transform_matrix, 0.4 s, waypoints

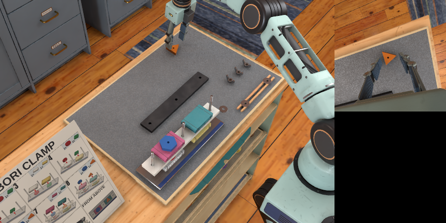R 716 -225 64, 12 -1 -99, -6 -100 0, 59. Base. Camera -1 648 1064, 40 -47 -79, -75 -66 0
matrix: 0.991 -0.056 0.121 0.716 -0.056 -0.998 -0.006 -0.225 0.121 -0.001 -0.993 0.064; gripper: 0.059
base: 0.000 0.000 0.000

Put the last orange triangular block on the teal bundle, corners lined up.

matrix: 0.991 -0.055 0.122 0.717 -0.054 -0.998 -0.007 -0.225 0.122 0.000 -0.992 0.038
